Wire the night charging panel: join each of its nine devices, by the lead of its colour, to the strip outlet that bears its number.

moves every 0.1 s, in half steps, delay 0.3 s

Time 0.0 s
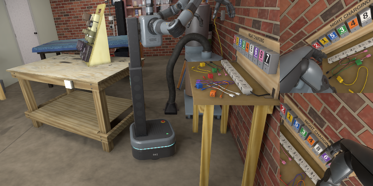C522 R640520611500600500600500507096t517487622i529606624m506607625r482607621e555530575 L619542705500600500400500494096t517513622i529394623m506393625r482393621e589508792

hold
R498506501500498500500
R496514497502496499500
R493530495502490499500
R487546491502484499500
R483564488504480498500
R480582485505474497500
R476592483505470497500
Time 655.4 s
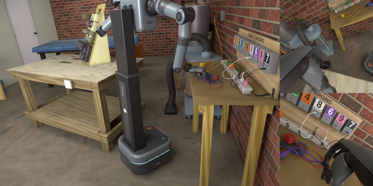C522 R607624592542590505587460472000t518536607i524550610m506545563r486543556e565512558 L459555794485598486404482480070t517513622i529396624m506456575r487460567e414537722

R495508494
R499504498499500498500
R500500500
hold
hold
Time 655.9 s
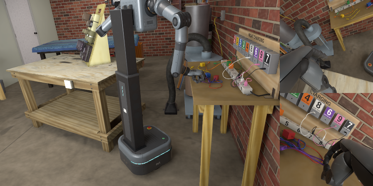C522 R605628589547588503585455473000t518536607i524550610m506545563r486543556e560518557 L459555794485598486404482480070t517513622i529396624m506456575r487460567e414537722

R500502500501502502500t500507497i499492494
R499506498500506504500t499500501i500501499m500499502r500499502
R501510497500508509500t499485505i502518503m500498507r500499505
R500512496501510511500t499476506i503530504m500500508r500497508
R501510497500510509500t500479504i503529504m500501507r500499506
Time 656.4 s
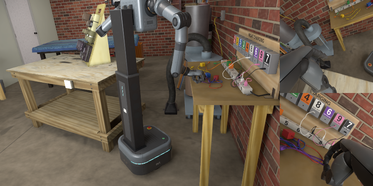C522 R605628589547588502585456472000t518536608i524550610m506545563r486543556e560518557 L459555794485598486404482480070t517513622i529396624m506456575r487460567e414537722

R501508497499506507500t500486500m500500506r500499505
Rt500494499r500499504
hold
R500500500500502500500
hold
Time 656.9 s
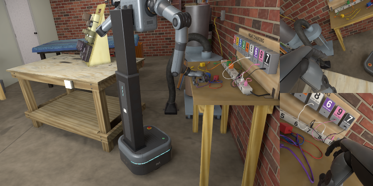C522 R605631588540592499586462466033t517513613i527581614m506544574r487541565e560519558 L459555794485598486404482480070t517513622i529396624m506456575r487460567e414537722

hold
hold
hold
hold
hold
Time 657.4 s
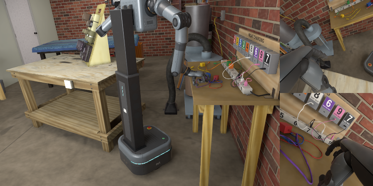C522 R605631588540592499586462465035t517511612i527582614m506543575r487540567e560519558 L459555794485598486404482480070t517513622i529396624m506456575r487460567e414537722

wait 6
R500496500t500506495i499494495
R500490500t500511495i499489495
R500480500t500511496i499488496
R500472500t501506499i500496498r500500499
R495462503t501512497i499489496m500500498r500501498
R489452505t500501500i500498500m500501500r500501500
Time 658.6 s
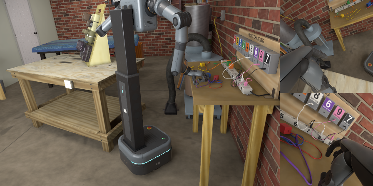C522 R605630588540592499586463465024t517518608i526574609m506543575r487540567e560518557 L459555794485598486404482480070t517513622i529396624m506456575r487460567e414537722

R481442511
R473438518t500497500i500499501m500500501r500500501
R467438523t501510496i499488495m500500498r500500498
R463440525t500500501i500501501m500499500r500499500
R464448522t499499501
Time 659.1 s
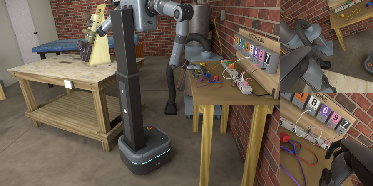C522 R601617590539592499586463466015t517524607i526567608m506544575r487541567e562508555 L459555793485598486404482480070t517513622i529396624m506456575r487460567e414537722

R471460518m500500501r500500501
R479474512t500498501
R488484508
R494492505
hold
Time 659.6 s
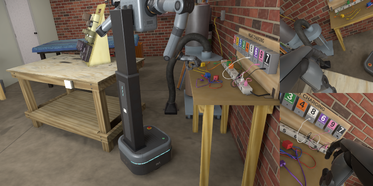C522 R592603596539592499586463466014t517525607i526568609m506543575r487540567e563498555 L459555794485598486404482480070t517513622i529396624m506456575r487460567e414537722

R500500500
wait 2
R500510500e503510501 L500510500e500510500
R500526500e503526501 L500526500e500526500
R500542500e500542500 L500542500e499540498
R500550500e500550500 L500550500e501544497
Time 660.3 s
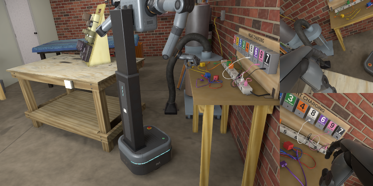C522 R591602596539592499586463466014t517525608i526568609m506544575r487540567e563497555 L459555794485598486404482480070t517513622i529396624m506456575r487460567e414537722

R500550500e497550499 L500550500e501544497
R500542500e500542500 L500542500e500542500
R500530500e505530502 L500530500e498540505
hold
R500502500
